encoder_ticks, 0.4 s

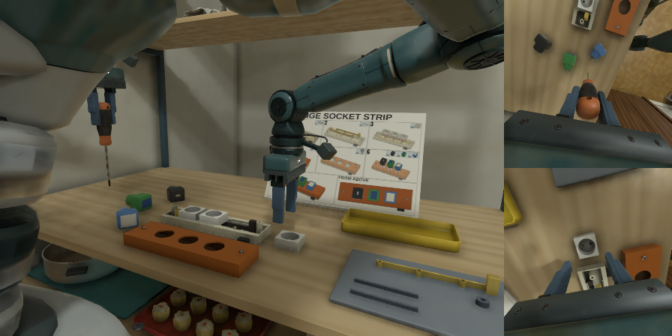R joints 80 38 -103 99 79 -72 -15, 447 -162 71, 0 0 -100, -98 21 0, 62. L joints 102 55 -101 98 97 -87 123, 477 281 245, 0 -2 -100, -99 15 0, 33. Torso joints 451. Base. Camera -140 -244 281, 95 25 -20, 25 -97 1
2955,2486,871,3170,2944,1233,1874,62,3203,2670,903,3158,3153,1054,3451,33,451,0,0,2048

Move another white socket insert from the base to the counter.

2960,2321,882,3058,2971,1212,1922,62,3203,2670,903,3158,3153,1053,3451,0,451,0,0,2048
